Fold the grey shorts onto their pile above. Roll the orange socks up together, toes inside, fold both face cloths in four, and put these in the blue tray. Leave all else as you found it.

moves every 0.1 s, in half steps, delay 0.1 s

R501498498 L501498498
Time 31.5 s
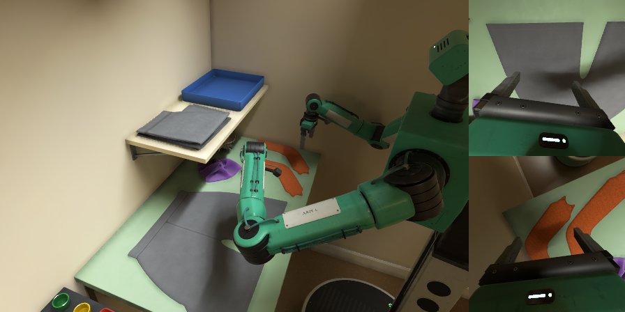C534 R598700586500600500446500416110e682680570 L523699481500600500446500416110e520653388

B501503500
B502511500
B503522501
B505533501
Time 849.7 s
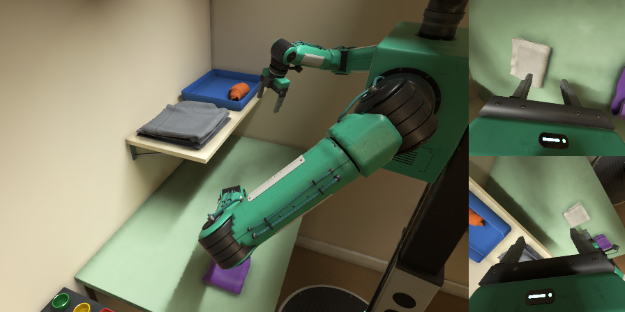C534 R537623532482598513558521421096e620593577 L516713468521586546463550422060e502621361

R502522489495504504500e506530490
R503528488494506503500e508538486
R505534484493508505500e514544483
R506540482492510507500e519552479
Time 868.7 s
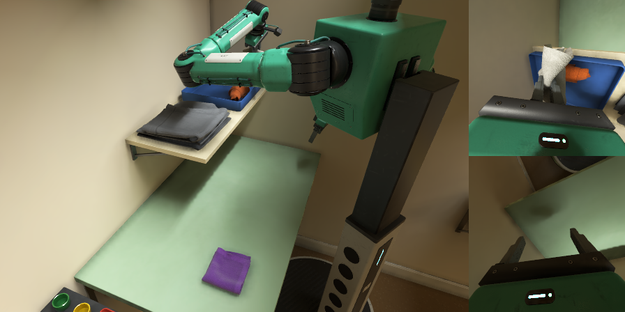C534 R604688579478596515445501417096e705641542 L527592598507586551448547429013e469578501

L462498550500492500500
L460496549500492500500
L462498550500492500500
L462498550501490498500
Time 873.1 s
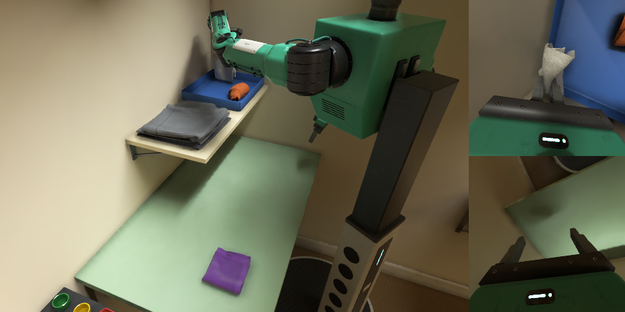C534 R604688579478596515445501417096e705640542 L491610649511588546467547418013e500570531

L491508472503500499500
L491510467e463520472
L489514466
L490514469502500497500
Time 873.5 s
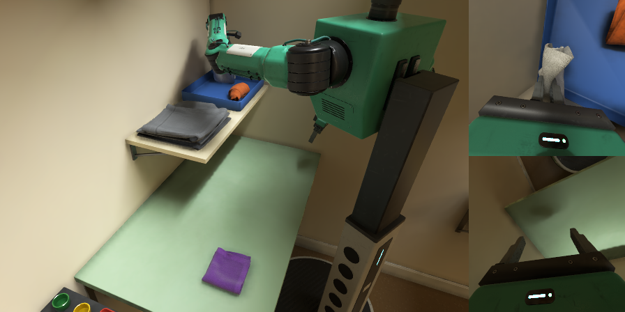C534 R604688579478596515445501417096e705640542 L490612644511588547466548419013e493574526

L492518470
L491520472
L493522473501500498500
L492522474
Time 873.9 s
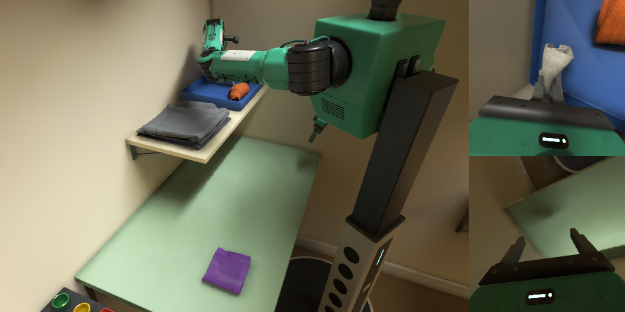C534 R604688579478596515445501417096e705640542 L488616638512587548467549419013e487579520

L493524475502500497500
L492526477
L492526477499502497500
L492524477499502497500
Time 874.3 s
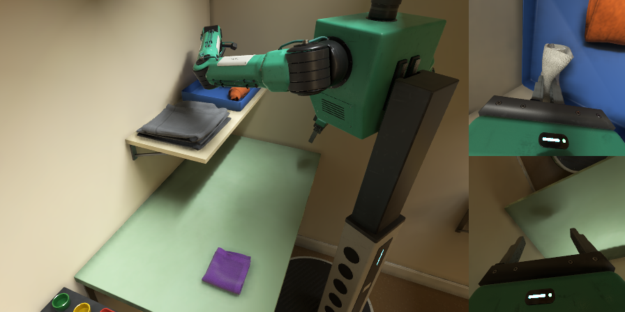C534 R604688579478596515445501417096e705640542 L486622634514586548467550420013e483585515

L492524477
L492526477499500497500
L494526478
L495528481499502497500
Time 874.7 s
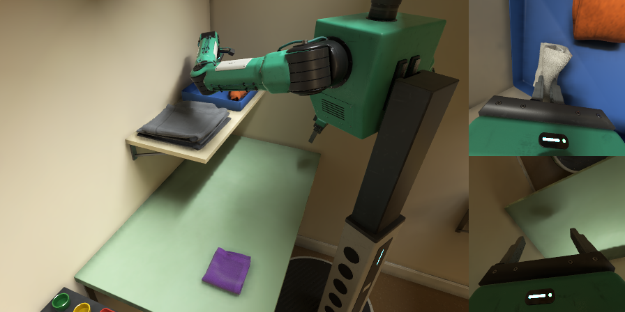C534 R604688579478596515445501417096e705640542 L484628630516587548467550420013e481589511

L496530486499502497500
L498530492499500497500
L499534495499500497500
L500532496e507508504
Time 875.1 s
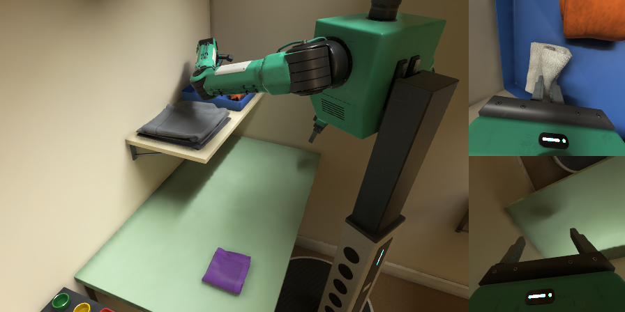C534 R604688579478596515445501417096e705640542 L483635628518587547467550420013e481592509

L500524496
L500514496
L500508496
L499504497498500499500
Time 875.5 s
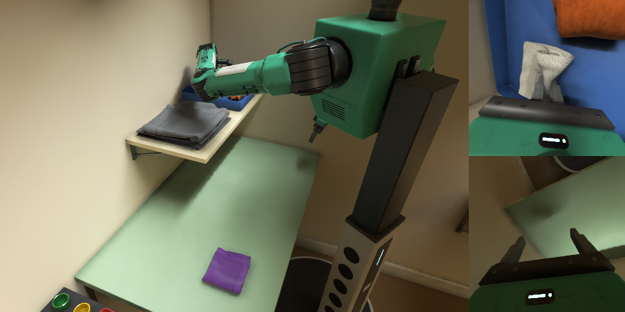C534 R604688579478596515445501417096e705641542 L483639628518586547467550420013e482594509

L501502498
hold
L502498497500500500500
L502492497503500499500
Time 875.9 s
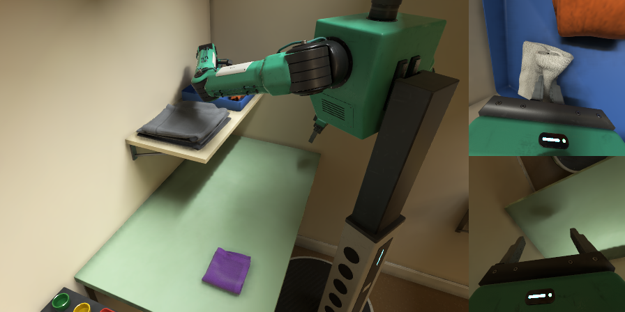C534 R604688579478596515445501417096e705641542 L483640628519587546467550420013e482594509

L501484498
L501474498503500499500
L503464499504498500500
L502460501505498499500
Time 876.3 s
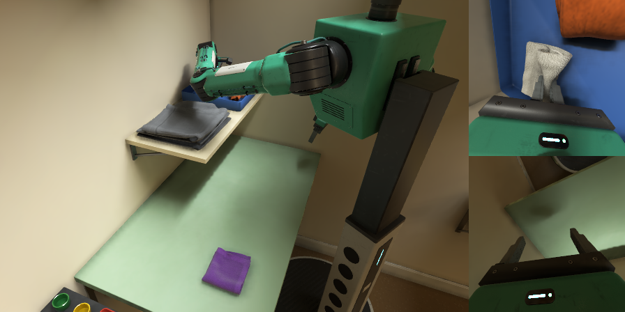C534 R604688579478596515445501417096e705641542 L483636628519586548467551421013e481594509

L502460501507500500500
L503460502507500500500
L504462505508498498500
L506464510508498498500
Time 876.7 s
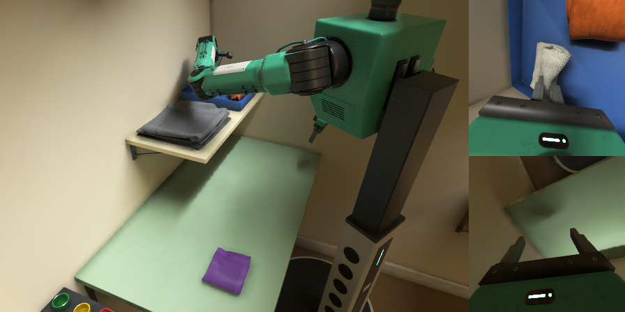C534 R604688579478596515445501417096e705641542 L484628629519584552468555423013e479592507

L506466513510498499500
L510466515510498499500
L509468517508498498500
L510470519508500498500e507486516
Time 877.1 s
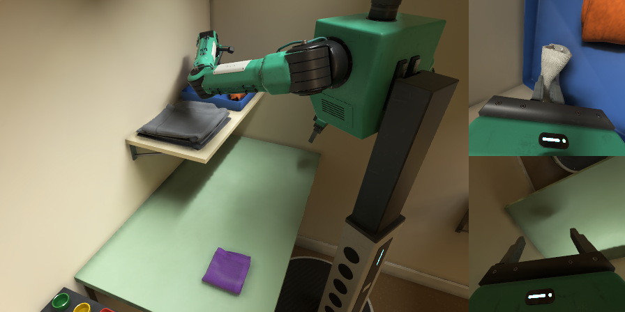C534 R604688579478596515445501417096e705641542 L485621632519580557470560426013e479591508

L510472519508500498500
L508478514507498500500
L505484507505498499500
L503492502
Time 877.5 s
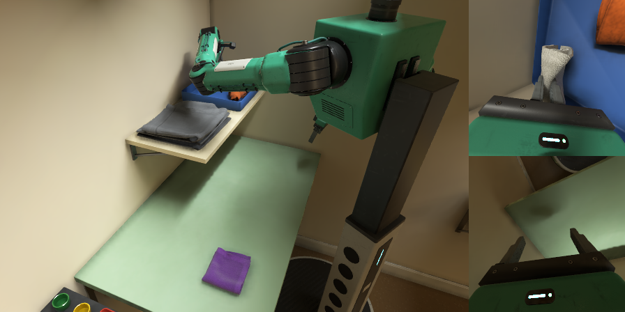C534 R604688579478596515445501417096e705641542 L487617637519577561471564429013e480588510

L501496498
hold
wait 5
L502500501503500499500
L504502505505500499500
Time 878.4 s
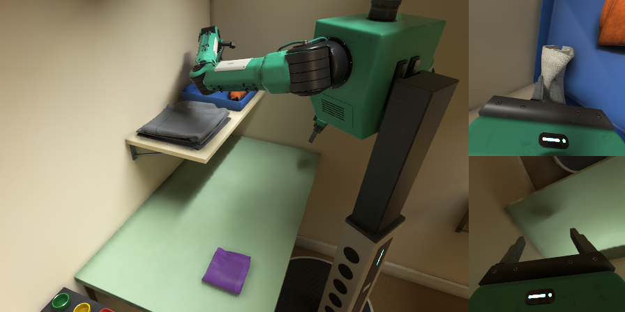C534 R604688579478596515445501417096e705641542 L487616637519577561471564429013e481588511

L507504508506500497500
L507504511508500498500
L506506513508500498500
L506506513508500498500
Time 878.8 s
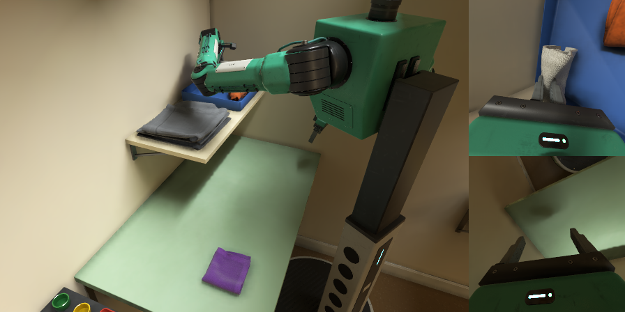C534 R604688579478596515445501417096e705641542 L488618639521574564472567431013e482590512

L506504510506500497500
L504502505505500499500
L500500496505500499500
L496500486
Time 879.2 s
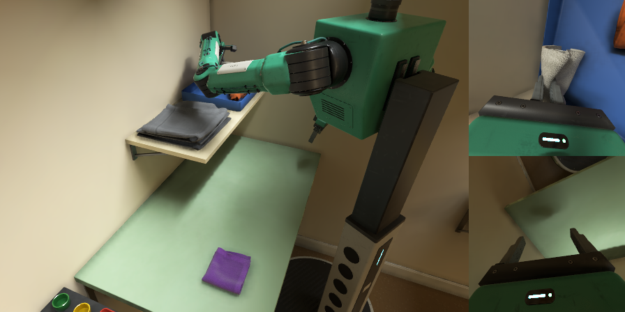C534 R604688579478596515445501417096e705641542 L489619642522571567473570434013e484592512

L492504477504500498500
L490504473505502496500
L490506473506502497500
L491508472506502497500
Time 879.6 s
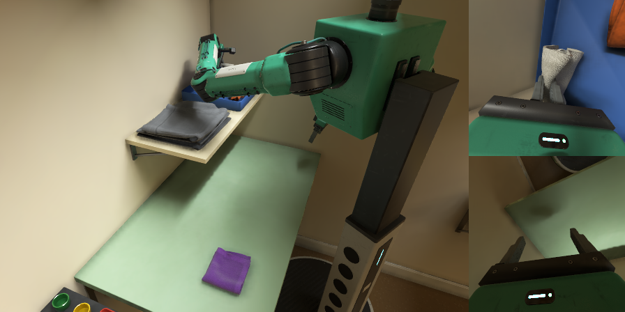C534 R604688579478596515445501417096e705641542 L488620639523569569474572436013e481595508

L491510472505500496500
L492510474505500496500
L493512475504502498500
L492512474
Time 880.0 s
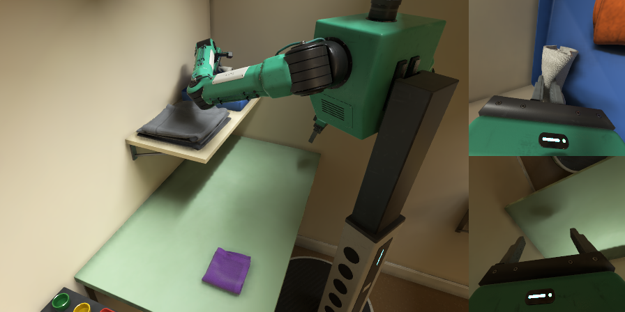C534 R604688579478596515445501417096e705641542 L486623634525566571475575439013e479599502

L492514474
L492514477501500498500
L492516477502502497500
L492516477e494508483
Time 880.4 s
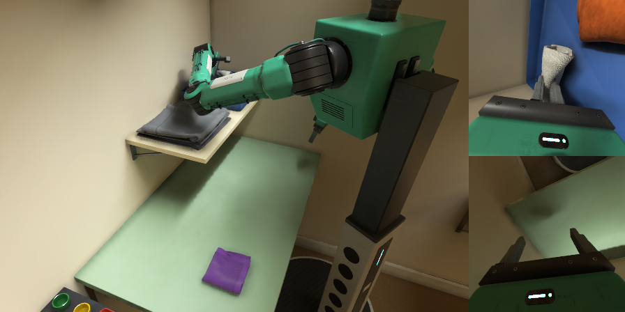C534 R604688579478596515445501417096e705641542 L484626629526565571475576440013e477602497

L494514483
L497508489
L500504493
hold
